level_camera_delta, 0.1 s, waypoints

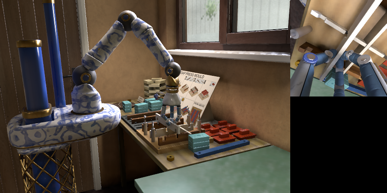R 108 385 1148, -5 100 -1, 92 5 38, 4, tips 0 -12 146, 5 7 145, -6 6 144. Base. Camera 468, -1 21 98, 100 4 0

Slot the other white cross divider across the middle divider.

R499507500501501496504t500520489i483486485m517488487 B500500500
